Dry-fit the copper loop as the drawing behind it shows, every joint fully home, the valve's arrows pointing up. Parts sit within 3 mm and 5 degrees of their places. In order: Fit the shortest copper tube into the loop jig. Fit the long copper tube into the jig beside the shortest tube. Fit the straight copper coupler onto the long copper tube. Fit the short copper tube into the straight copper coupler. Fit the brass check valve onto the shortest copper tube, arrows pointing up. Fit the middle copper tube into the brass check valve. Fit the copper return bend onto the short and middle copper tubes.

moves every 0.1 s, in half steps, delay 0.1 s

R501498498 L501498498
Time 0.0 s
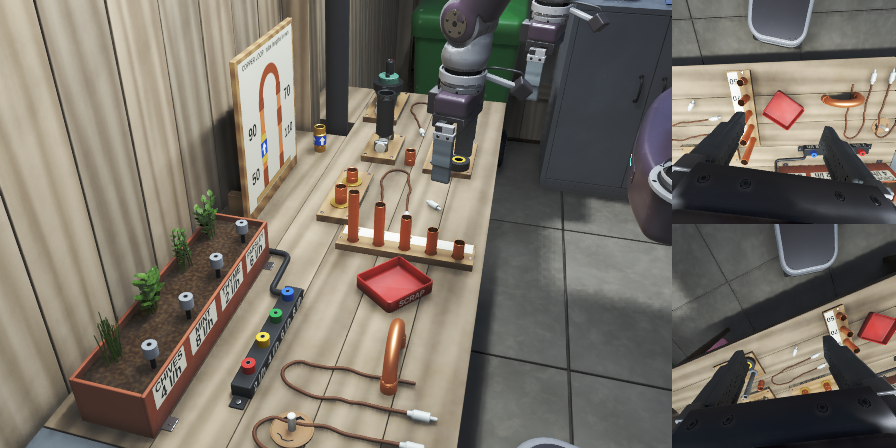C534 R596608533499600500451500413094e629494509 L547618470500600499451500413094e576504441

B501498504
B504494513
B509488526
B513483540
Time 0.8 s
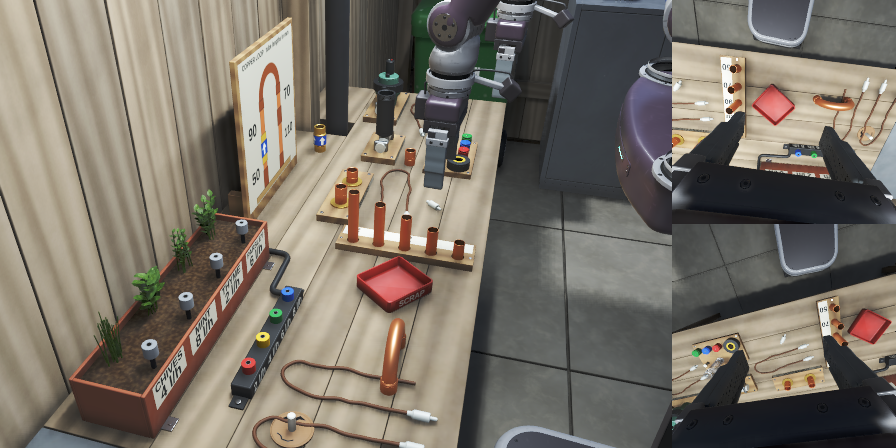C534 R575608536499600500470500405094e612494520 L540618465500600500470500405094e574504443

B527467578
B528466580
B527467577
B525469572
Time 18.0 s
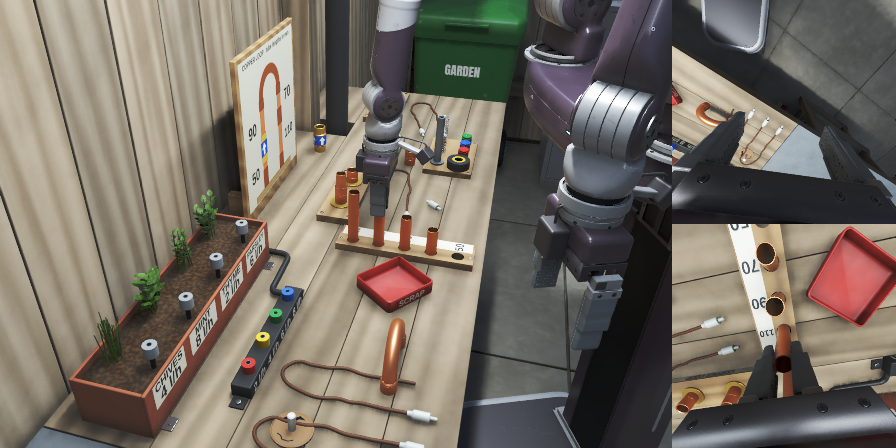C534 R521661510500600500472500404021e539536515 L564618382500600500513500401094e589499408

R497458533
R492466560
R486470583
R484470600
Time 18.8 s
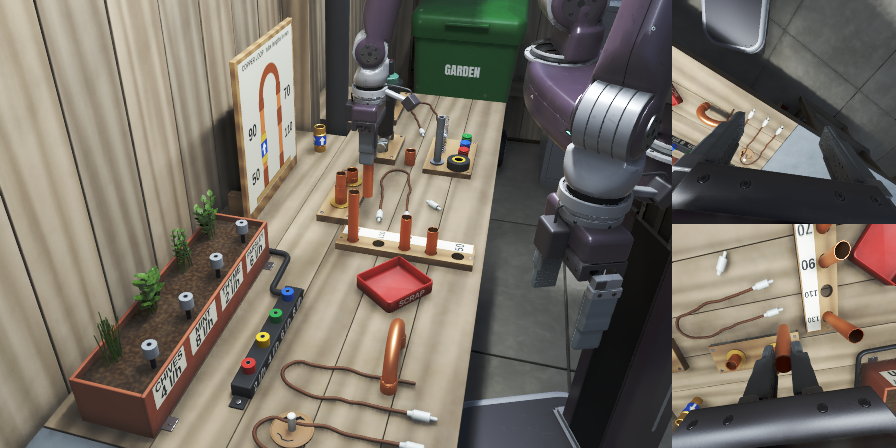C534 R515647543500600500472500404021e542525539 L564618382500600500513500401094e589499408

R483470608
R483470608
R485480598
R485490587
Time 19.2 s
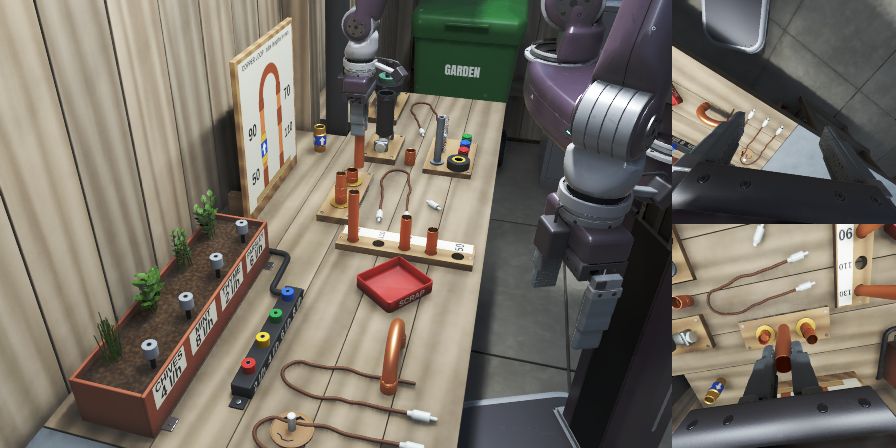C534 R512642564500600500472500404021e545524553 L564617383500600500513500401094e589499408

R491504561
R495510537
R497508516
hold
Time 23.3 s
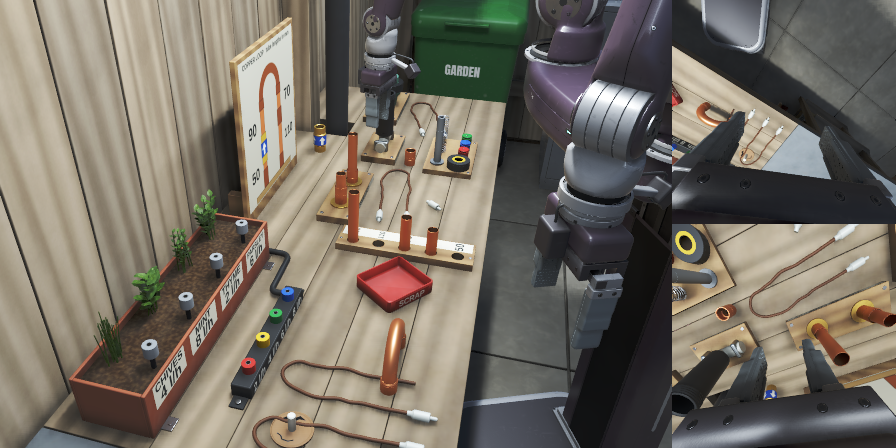C534 R527650588499600500450499413046e551529569 L564617383500600500513500401094e589499408

R570560556503526499500
R568560555502526501503
R565556551502524501500
R557548544500520500500
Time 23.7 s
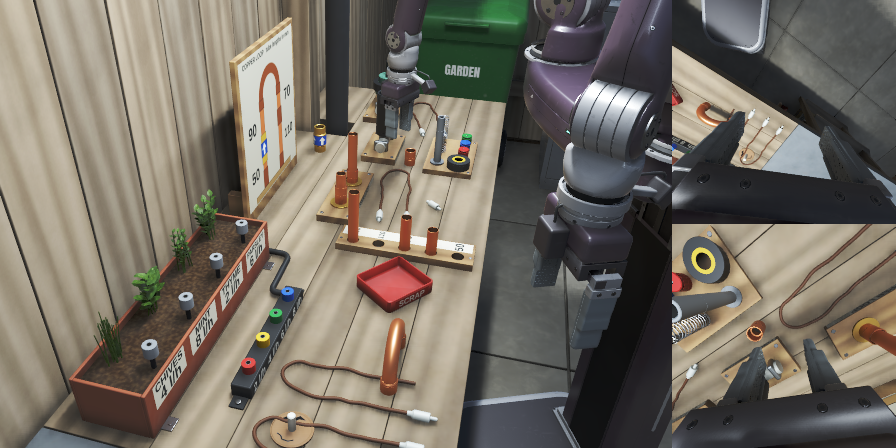C534 R542664601500600500433499426049e558541583 L564617383500600500513500401094e589500408

R541534531501514498500
R526522520503510499500
R511510509
hold
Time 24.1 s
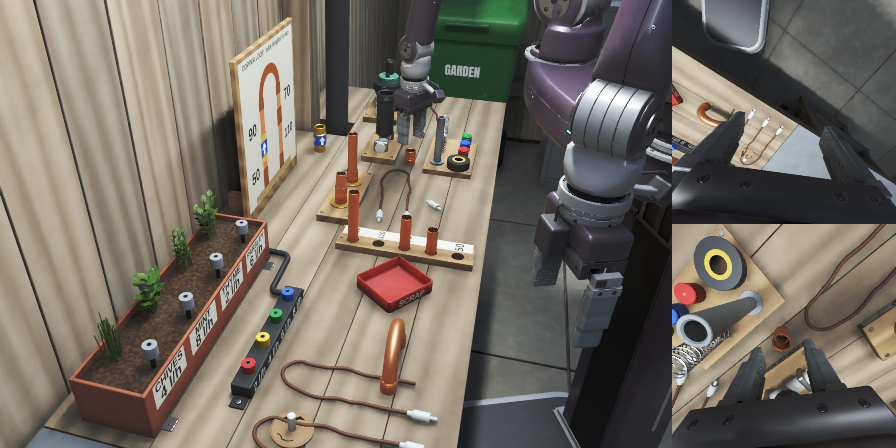C534 R548670606500600500427500431049e561546588 L564617383500600500513500401094e589500408

hold
hold
R503508499
R503520499
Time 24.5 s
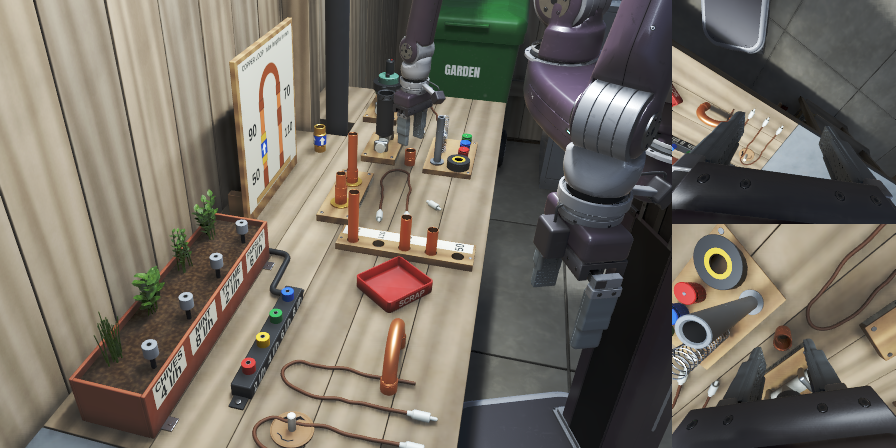C534 R548670606500600501427500431049e561546588 L564617383500600500513500401094e589500408

R504538500
R504548500
R503542499
R502528501
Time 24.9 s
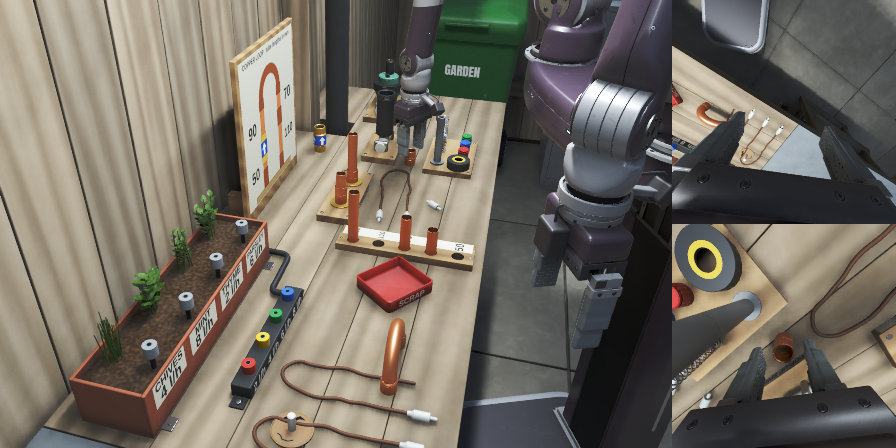C534 R548679606500600500428500431049e560555590 L564617383500600500513500401094e589500408

R502514501
R503508499
hold
hold
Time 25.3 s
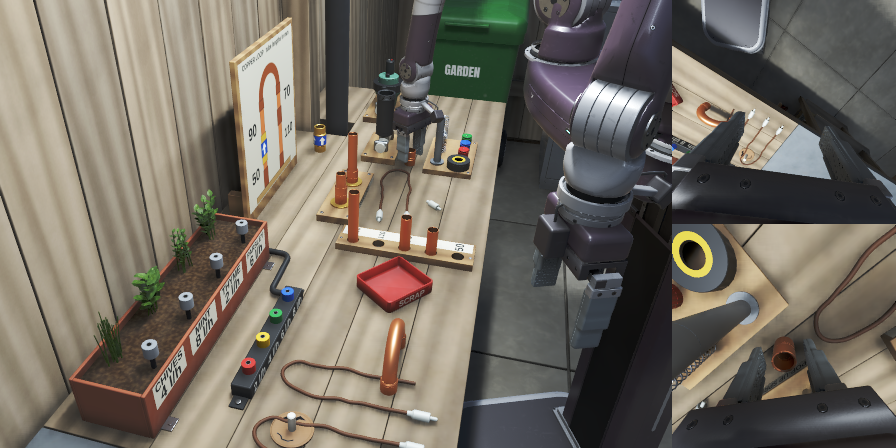C534 R548682606500600500428500431049e560557590 L564617383500600500513500401094e589500408

R501498498500500500460
R503498499500500500460
R503498499500500500469
hold
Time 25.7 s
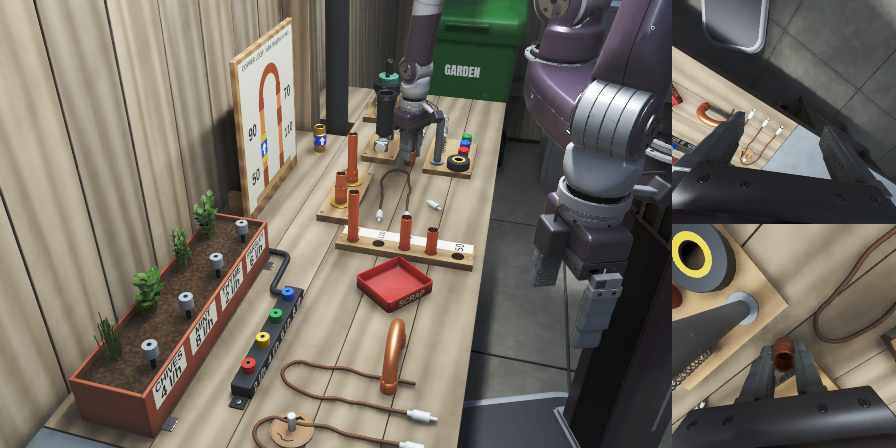C534 R548682606500600500428500431026e560557590 L564617383500600500513500401094e589500408

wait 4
R501496498
hold
hold
hold
R503488499
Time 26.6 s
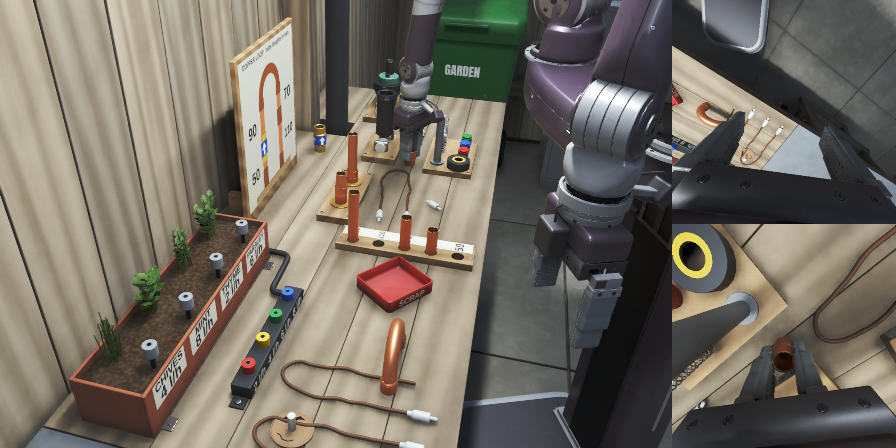C534 R548681605500600500428500431026e560557590 L564617383500600500513500401094e589500408

R501474498
R494462493
R485454485
R470444472
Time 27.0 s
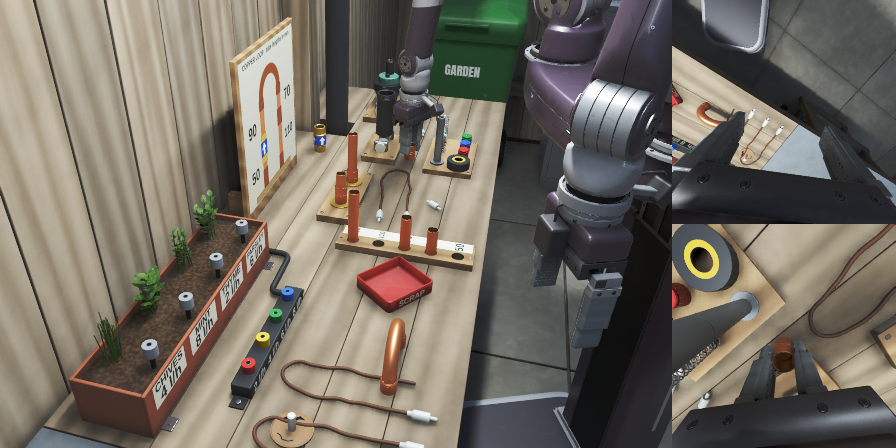C534 R547675604500600501428501431026e560550588 L564617383500600500513500401094e589500408

R456436460
R447430451
R441428449
R441428449
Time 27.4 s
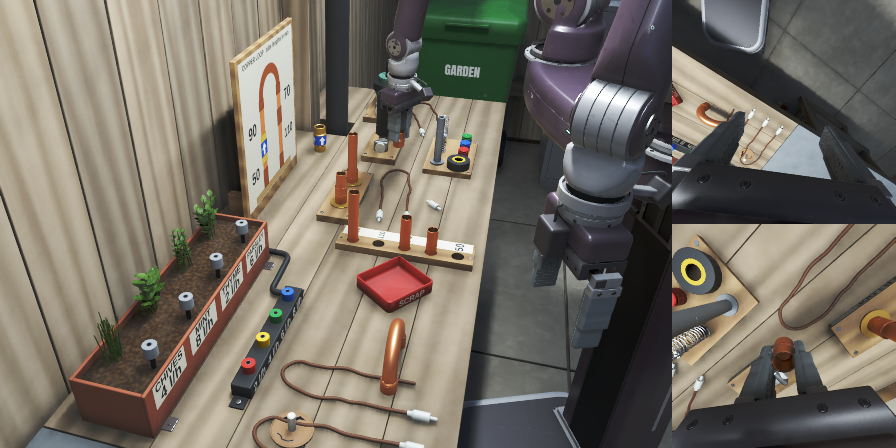C534 R538663597500600501427501431026e555541581 L564617383500600500513500401094e589500408

R439426448
R441426449
R441426449
R443426450
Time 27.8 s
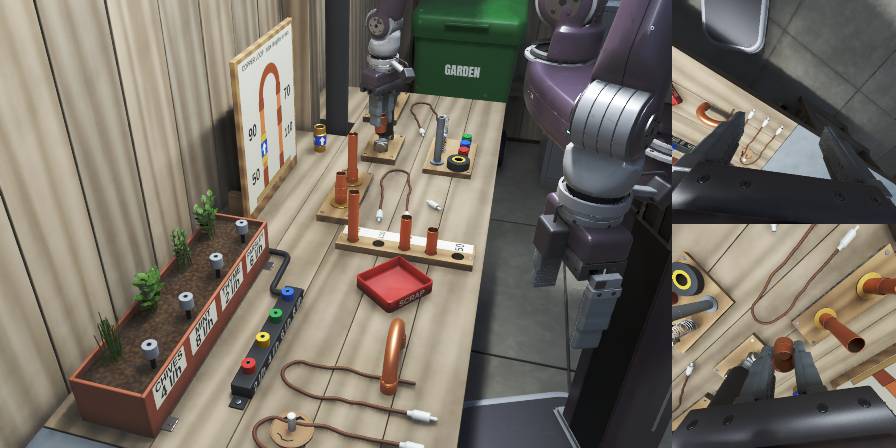C534 R524646585500600501428501431026e551527566 L564617383500600500513500401094e588500408

R442430452
R451446457
R457466464
R470488474
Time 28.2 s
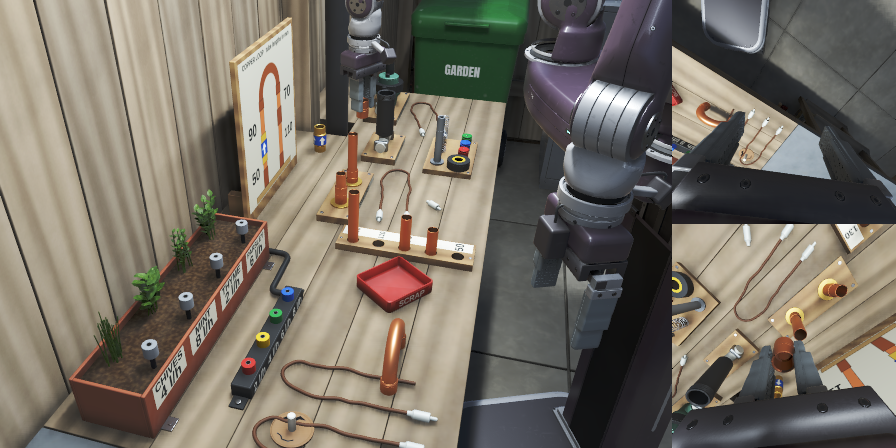C534 R513635576500600501428501431026e549520558 L564618382500600500513500401094e589499408

R479504482
R491508492
hold
hold
